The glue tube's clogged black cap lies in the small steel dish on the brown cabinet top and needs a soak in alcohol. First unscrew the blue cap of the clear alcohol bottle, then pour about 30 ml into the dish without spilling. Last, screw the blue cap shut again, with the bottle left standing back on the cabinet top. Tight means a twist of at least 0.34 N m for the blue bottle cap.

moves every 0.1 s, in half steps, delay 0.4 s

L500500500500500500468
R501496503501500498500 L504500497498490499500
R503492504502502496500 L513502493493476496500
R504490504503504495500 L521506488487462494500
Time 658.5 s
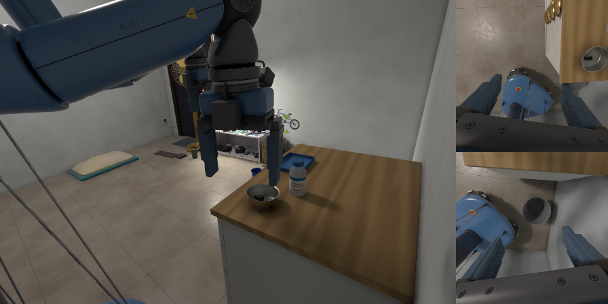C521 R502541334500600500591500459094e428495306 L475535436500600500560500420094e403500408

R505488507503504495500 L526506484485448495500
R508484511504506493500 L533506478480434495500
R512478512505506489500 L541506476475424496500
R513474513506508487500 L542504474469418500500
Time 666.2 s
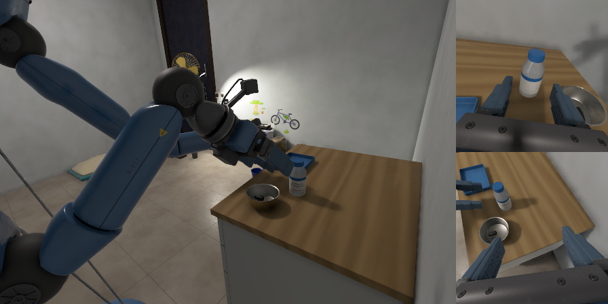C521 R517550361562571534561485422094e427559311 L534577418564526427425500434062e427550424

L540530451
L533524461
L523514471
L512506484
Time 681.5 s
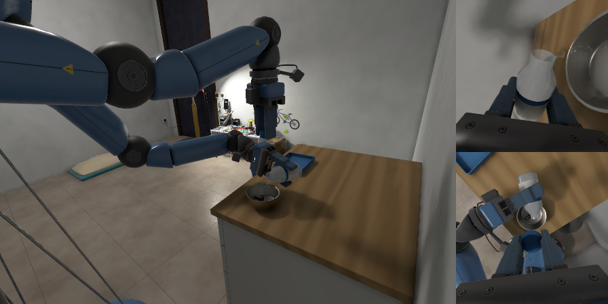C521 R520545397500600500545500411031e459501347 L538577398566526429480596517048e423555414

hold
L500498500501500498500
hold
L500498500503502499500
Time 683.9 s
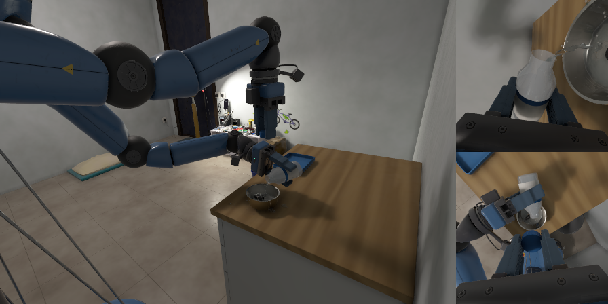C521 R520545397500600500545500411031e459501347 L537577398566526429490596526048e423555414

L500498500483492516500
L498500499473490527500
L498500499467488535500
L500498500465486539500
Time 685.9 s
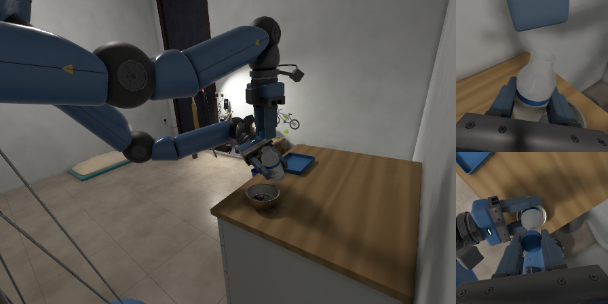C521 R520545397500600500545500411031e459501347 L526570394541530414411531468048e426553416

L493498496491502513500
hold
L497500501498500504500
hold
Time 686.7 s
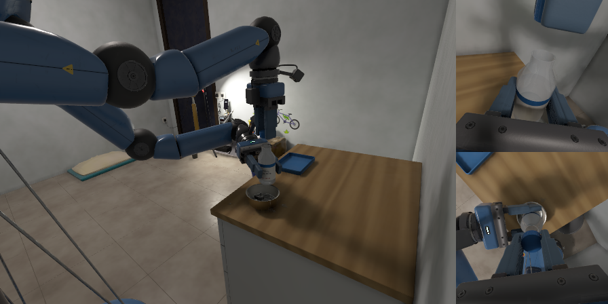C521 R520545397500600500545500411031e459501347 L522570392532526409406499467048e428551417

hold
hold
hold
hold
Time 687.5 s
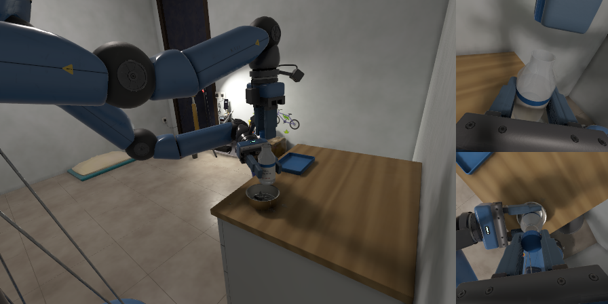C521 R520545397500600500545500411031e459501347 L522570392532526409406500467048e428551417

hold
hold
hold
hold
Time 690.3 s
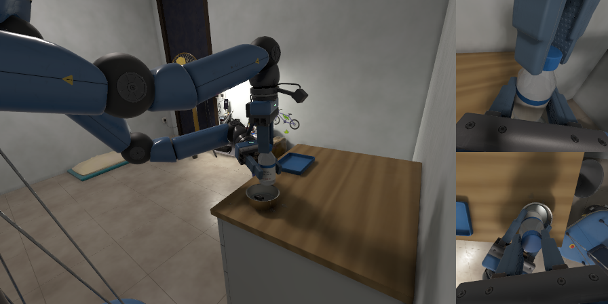C521 R520555397500600501452501412031e458504346 L522570392538526411408499460048e425554416

R498506499499610502500 L502494501501486498500
R498506499497610501500 L502494501501486498500
R498506499499610502500 L502494501502486496500
R498506499500610500500 L502494501502488496500
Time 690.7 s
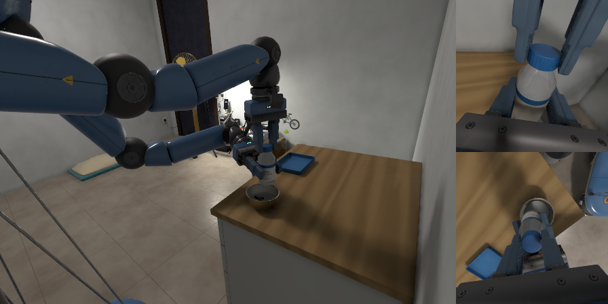C521 R520555397500600501403501476031e458504346 L522570392546526415412499452048e421557414

R497506496499610502500 L503496499502488496500
R496506498499610502500 L502494501499488497500
R498506499499610502500 L500494500501488498500
R498506499499610502500 L502494501501488498500
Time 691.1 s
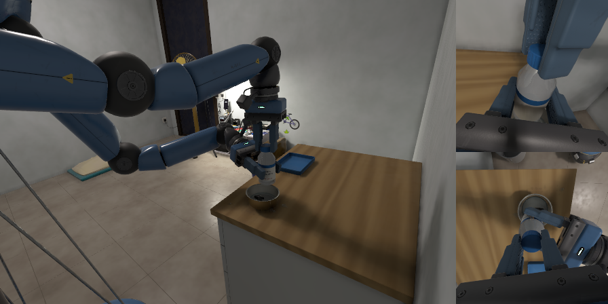C521 R520555397500600501417500556031e458504346 L523570393555527421418499443048e416560412

R496506498500608500500 L500494500501488498500
R496506498500610500500 L500496500502488496500
R498508499502610501500 L502496501501490498500
R498506499502610501500 L502496501501492498500
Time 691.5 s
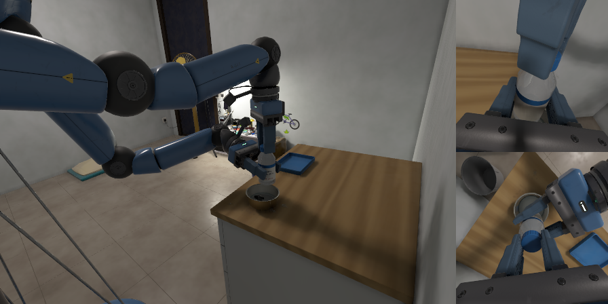C521 R520555397500600500485500599031e458504346 L523570393562526426424499435048e412562410

R498506499499610502500
R497508501499610502500 L500496500501496498500
R497506501500608500500
R496506498500606500500
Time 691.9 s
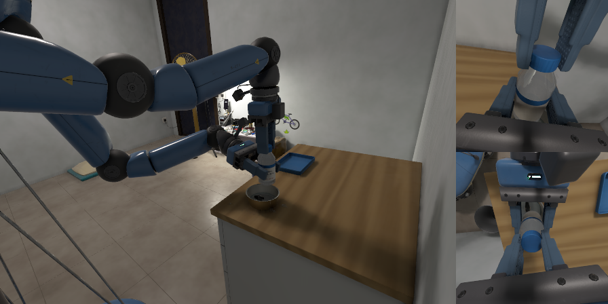C521 R520555397501600500563499578031e458504346 L523570393568526432429499429048e408563408

R498506499500596500500
R498506499500580500500 L498496499
R498506499500564500500
R498506499500552500500
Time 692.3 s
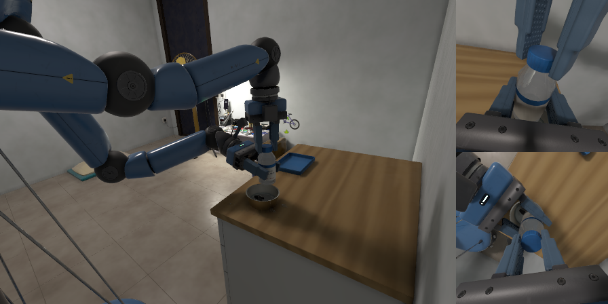C521 R520555397501600500600499507031e458504346 L524570393570526433431500427048e407564408

R500506500500542500500
R500506500500534500500
R500506500500520500500
R500506500500510500500 L500496500500496500500
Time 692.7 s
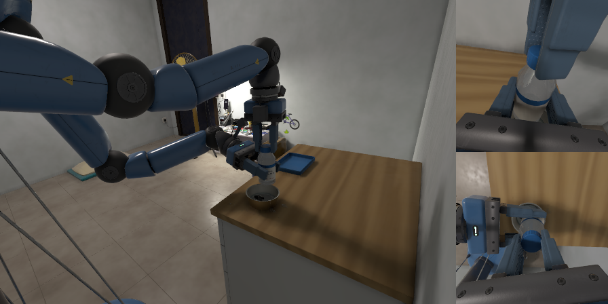C521 R520555397501600500589500454031e458504346 L523570393569526433430500428048e407564408

hold
hold
R498506499500504500523
hold
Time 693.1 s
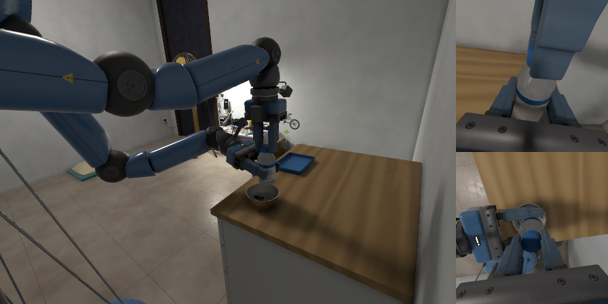C521 R520555397500600500580500439031e458504346 L523570393569526432430500429048e408564408

hold
R499504502
hold
hold
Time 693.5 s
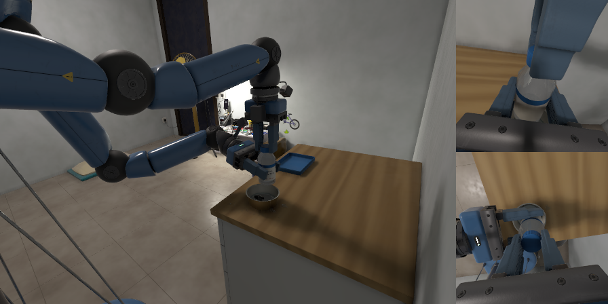C521 R520555397500600500579500439032e458503346 L523570393569526432430500429048e408564408

R500490500
R500478500
R502460496502502496500
R500444491504500493500
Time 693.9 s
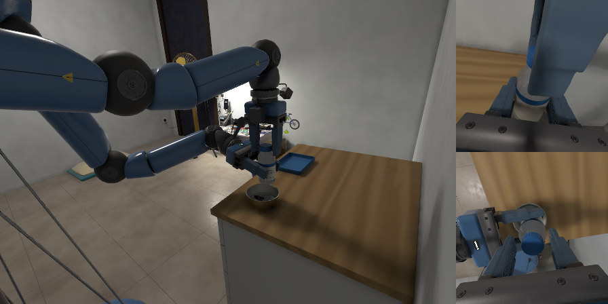C521 R519556397500600500578500438054e458503346 L524569393570526433431500428048e407564408

R501448485508500488500 L504500502
R503466477512500481500 L513500509
R502482470513500478500 L522500515500498500500
R503486463516500472500 L537502525500496500500
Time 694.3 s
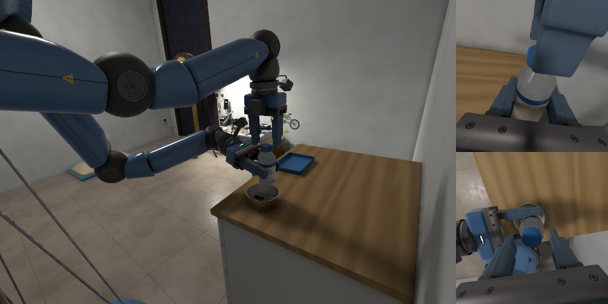C521 R520550396502600501578499437054e458504346 L523569393570526433431500428048e407564408

R504484460520500468500 L556504537500494500500
R505482458521500466500 L573506547500492500500
R503480457520500468500 L580508551500492500500
R503478459519500467500 L575514551502492501500
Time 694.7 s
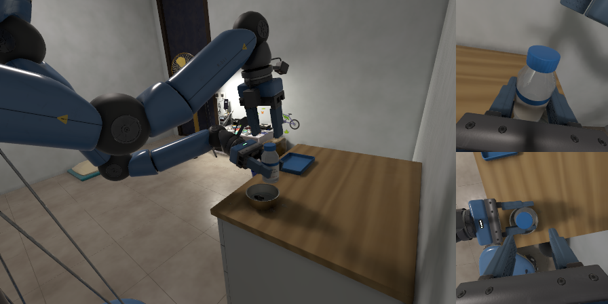C521 R520543391517598510577493437054e454518342 L527570396570526434432500427048e410563409

R503478459520500465500 L567522545502494501500
R502478461520500468500 L546532529
R503480463519500471500 L520538514500496500500
R500484473513500478500 L504542504
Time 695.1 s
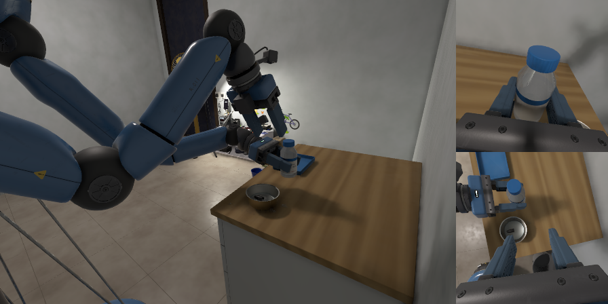C521 R521539381541588525575484435054e447536332 L543572406573525437435500424048e423555414

R500488482508500484500 L500540500
R500494491 L500534500
R501498498501500498500 L500528500
R500500500 L500518500
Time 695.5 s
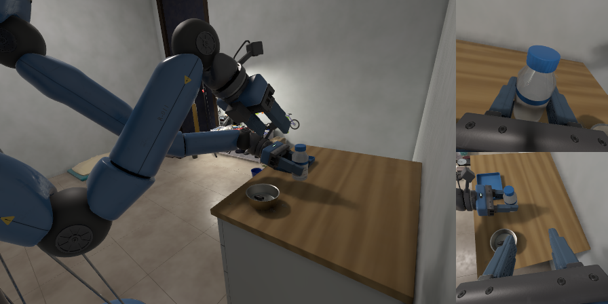C521 R521534373560571537570476432054e439548322 L551579411575526439437499422048e434546419

hold
hold
hold
hold
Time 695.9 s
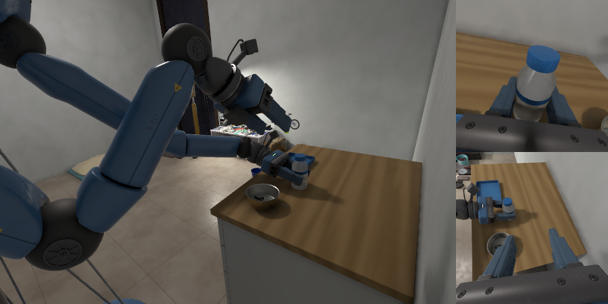C521 R522533371563567539569474432054e437551319 L551586411575526439438499422048e437543420

hold
R500498500500500500540 L500500500500500500540
L500500500500500500540
L500500500500500500540
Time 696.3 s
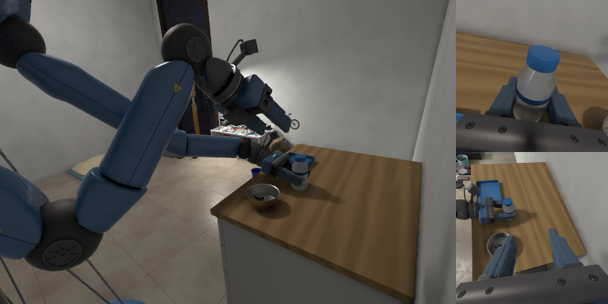C521 R521533371563567539569475432054e437551319 L552587411575526440438499422048e437543420

L500500500501500498540
L500498500501500498534
hold
hold
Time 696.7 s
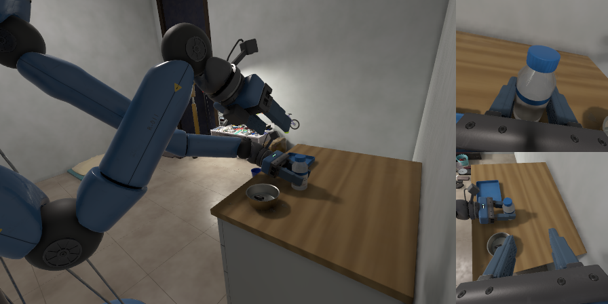C521 R521533371563567539569475432054e437551319 L552587411575526440438499422053e438543421

hold
L496498504
L486494511
L474488521
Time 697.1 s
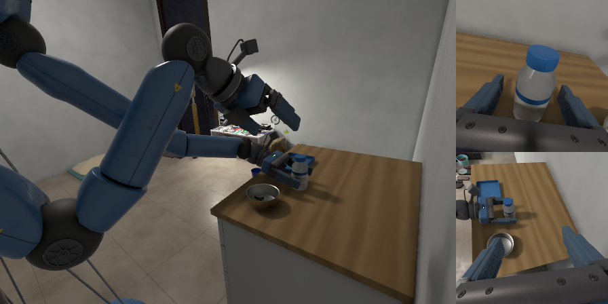C521 R521533371563567539569475432094e437551319 L552587411576526440438500422094e437543420

L459482533
L449472539503502504500
L446464540509502513500
L452460539515500519500
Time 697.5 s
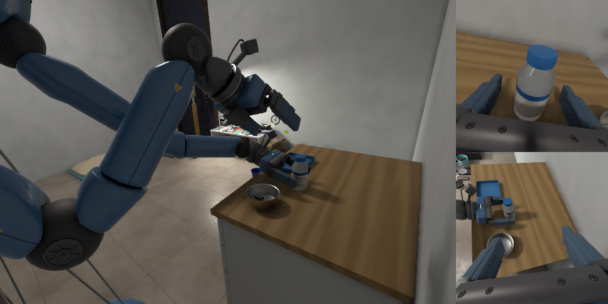C521 R522533371563567539569475432094e437551319 L550586413576526440438500422094e436544420

L459460533518500522500
L468464524518500522500
L479474516513500518500
L488484510508500511500
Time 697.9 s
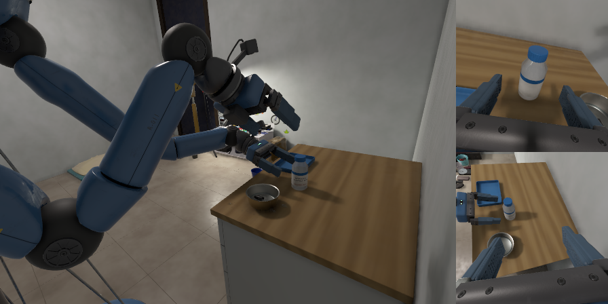C521 R521533372563567539569475432094e437551319 L539579422573533441437500422094e425552421

L496492504
hold
hold
L500498500
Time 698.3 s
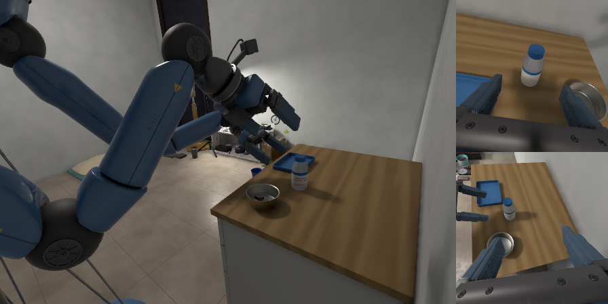C521 R521533371563567539569475432094e437551319 L532573427568550446438500422094e422554421

hold
hold
hold
hold
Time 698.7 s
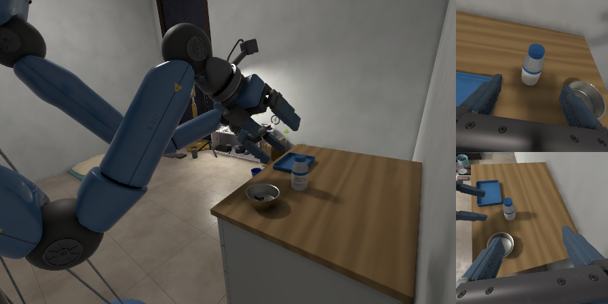C521 R521533371563567539569475432094e437551319 L532572427567551446438500422094e423554422

hold
hold
hold
hold
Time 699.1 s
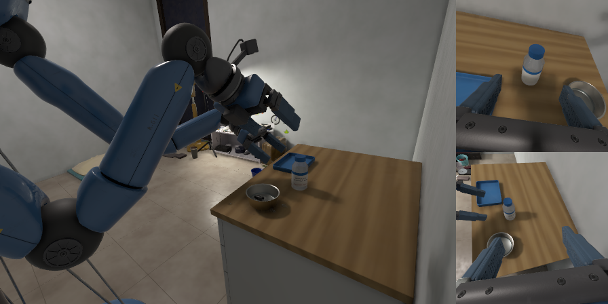C521 R521533371563567539569475432094e437551319 L532572427567551446437500422094e423553422

hold
hold
hold
hold
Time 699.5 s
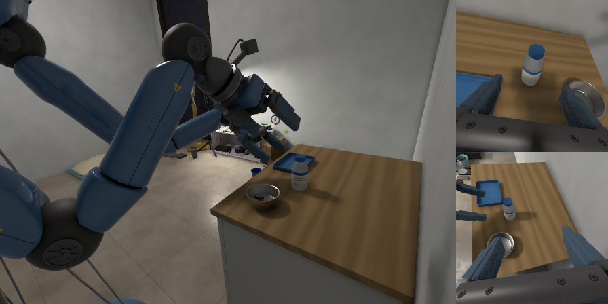C521 R521533371563567539569475432094e437551319 L532572427567551446437500422094e423553422

hold
hold
hold
hold
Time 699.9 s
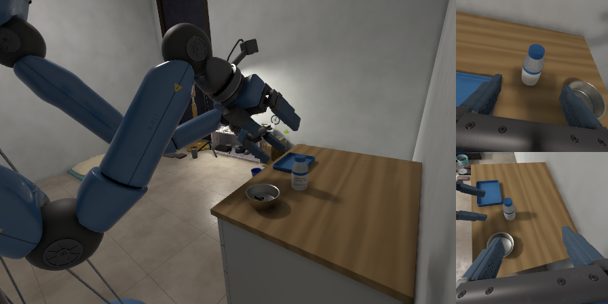C521 R521533371563567539569475432094e437551319 L532572427567551446437500422094e423553422

done
